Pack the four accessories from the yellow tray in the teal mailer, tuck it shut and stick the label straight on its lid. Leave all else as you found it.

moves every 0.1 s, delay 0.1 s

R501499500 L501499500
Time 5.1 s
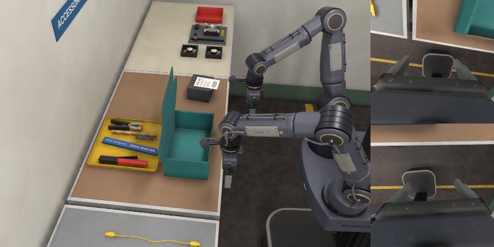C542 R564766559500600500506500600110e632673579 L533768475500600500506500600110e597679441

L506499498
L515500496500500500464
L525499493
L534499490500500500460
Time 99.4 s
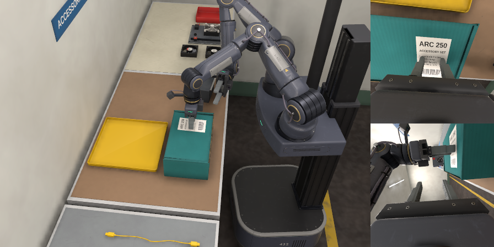C542 R529757570466500406501600500050e545687662 L503776550500600500514500599038e567696590

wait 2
L501498499
L504494499
L517492497
L529495496
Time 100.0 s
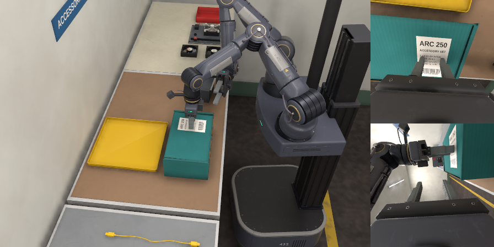C542 R528757570466500406501600500050e545687662 L504775550500600500514500599038e570694590

L524502497
L512508498
L504509498
L501505499
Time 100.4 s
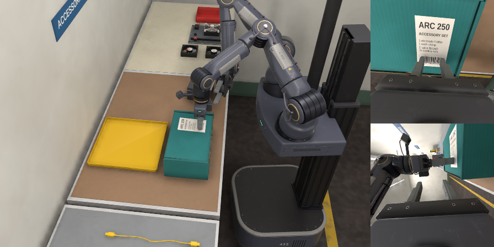C542 R528757570466500406501600500050e545687662 L513777549500600500514500599038e573693592

L501504499
hold
hold
R501491504500500501513 L501493499
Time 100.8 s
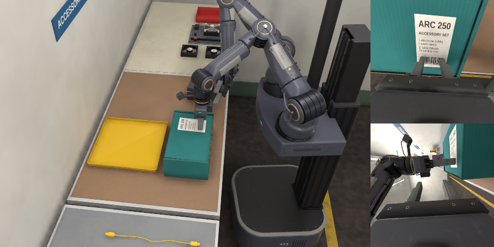C542 R529757570466500406501600500050e545688662 L513777549500600500514500599038e573693592

R502481510500500501531 L501481497500499499510
R504475514500500500500 L500469490
R504474515500500500540 L499464481500500500529
R503473515500500500532 L496465470
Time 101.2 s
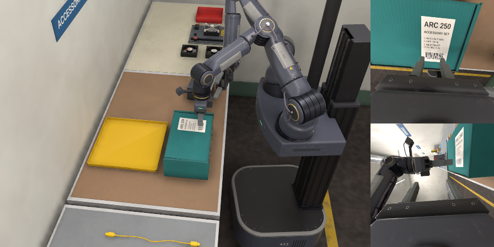C542 R529747576466500406500600500082e556677664 L512765545500600500513500599046e574688588

R503474515500500500528 L495468462500500500540e485486480
R503477512 L495468459
R502482510 L495468459500500500528
R502490505 L495470461
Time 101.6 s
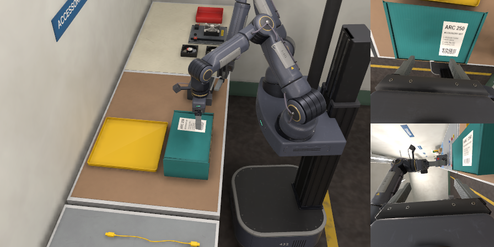C542 R530738582466500406500600500110e570667665 L509751528500600500513500599100e568681578

L496473465500500500509
R501499499 L497479473
L499485481
L500493491
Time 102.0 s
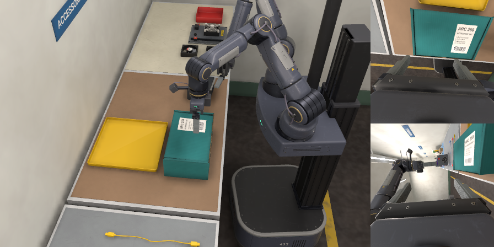C542 R530737582466500406500600500110e571666665 L508742516501600500513500599109e564677570

hold
L501500499
hold
hold
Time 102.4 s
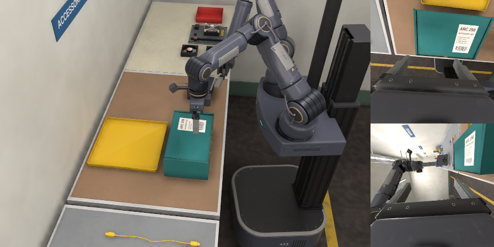C542 R530737582466500406500600500110e571666665 L508741515501600500513500599109e563677569

hold
hold
hold
L501499500
